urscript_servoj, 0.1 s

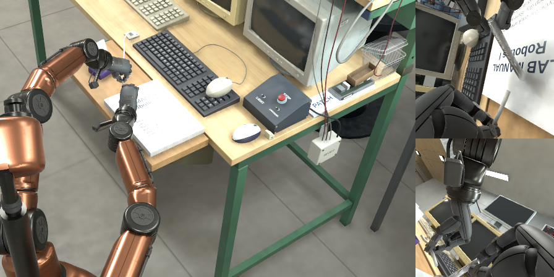R joints -29 100 81 45 -1 -28 -97, 529 471 95, 55 61 -56, 37 42 83, 0, tips 13 31 104, 14 48 105, 6 37 59, -8 34 52. L joints 51 39 26 53 -1 43 -75, 569 579 53, 22 28 -93, -92 38 -10, 0, tips 12 -33 105, 14 -42 105, 5 -38 53, -8 -36 47. Torso joints 10. Camera -230 -808 1399, 46 54 -71, 80 -59 8
servoj([-0.5141, 1.7525, 1.4130, 0.7863, -0.0179, -0.4846, -1.6979]) # right
rq_move(255) # right
set_thumb([0.013, 0.031, 0.104]) # right
set_index([0.014, 0.048, 0.105]) # right
set_middle([0.006, 0.037, 0.059]) # right
set_ring([-0.008, 0.034, 0.052]) # right
servoj([0.8969, 0.6872, 0.4511, 0.9174, -0.0180, 0.7495, -1.3056]) # left
rq_move(255) # left
set_thumb([0.012, -0.033, 0.105]) # left
set_index([0.014, -0.042, 0.105]) # left
set_middle([0.005, -0.038, 0.053]) # left
set_ring([-0.008, -0.036, 0.047]) # left
set_torso([0.010])

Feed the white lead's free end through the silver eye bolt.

servoj([-0.5113, 1.7518, 1.4131, 0.7924, -0.0187, -0.4877, -1.6977]) # right
set_thumb([0.013, 0.035, 0.103]) # right
set_index([0.014, 0.044, 0.104]) # right
set_middle([0.006, 0.037, 0.058]) # right
servoj([0.8985, 0.6818, 0.4525, 0.9276, -0.0163, 0.7465, -1.3050]) # left
set_thumb([0.015, -0.056, 0.095]) # left
set_index([0.019, -0.021, 0.094]) # left
set_middle([0.005, -0.037, 0.053]) # left
set_ring([-0.008, -0.035, 0.048]) # left
